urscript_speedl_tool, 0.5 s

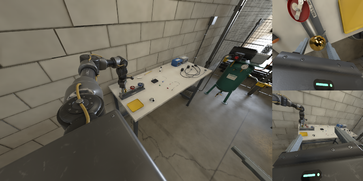R 321 255 92, -30 7 95, 87 -40 30, 110. L -117 578 667, 0 100 0, -7 0 -100, 62. Camera 661, 0 66 75, 100 0 0

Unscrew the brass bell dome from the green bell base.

speedl(in_tool([0.000, 0.000, 0.000, 0.00, 0.00, 0.00]), a=5) # right
rq_move(0) # right
speedl(in_tool([0.000, -0.001, 0.000, 0.00, 0.00, -0.34]), a=5) # left
rq_move(145) # left
